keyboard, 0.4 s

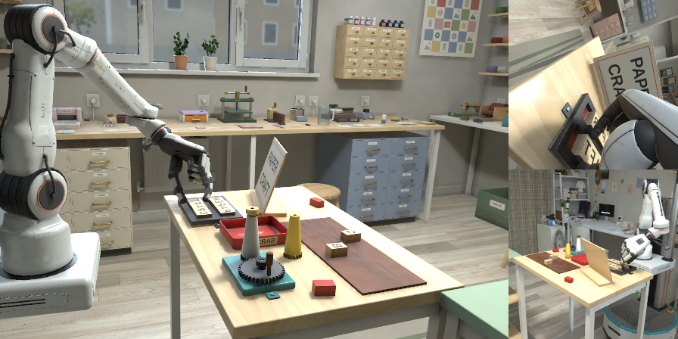R -163 395 1242, 18 83 -53, 94 0 33, 28, tips 21 33 176, 21 99 178, 9 64 89, -14 60 80, -31 60 73. Camera 435, 1 24 97, 100 -3 0

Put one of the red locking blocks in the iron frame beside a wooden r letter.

> a2 r3 x1 index 0 1 0 middle 0 -2 12 ring 0 -2 10 little 0 -2 6
